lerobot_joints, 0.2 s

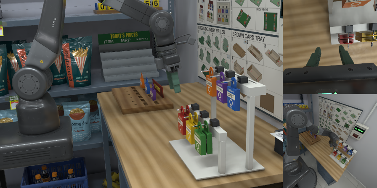R joints 10 29 90 2 51 -10, 536 -141 203, 17 0 -99, -2 -100 0, 48. Torso joints 525. Base. Camera 199 -1248 504, 19 95 -27, 98 -21 -6
{"j1.pos": 9.5, "j2.pos": 29.1, "j3.pos": 90.3, "j4.pos": 1.7, "j5.pos": 50.8, "j6.pos": -9.6, "grip.pos": 43, "t1.pos": 524.8, "forward.pos": 0.0, "left.pos": 0.0, "turn_left.pos": 0.0}

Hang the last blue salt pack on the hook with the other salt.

{"j1.pos": 2.7, "j2.pos": 27.3, "j3.pos": 91.9, "j4.pos": 0.5, "j5.pos": 51.0, "j6.pos": -2.1, "grip.pos": 43, "t1.pos": 524.8, "forward.pos": 0.0, "left.pos": 0.0, "turn_left.pos": 0.0}
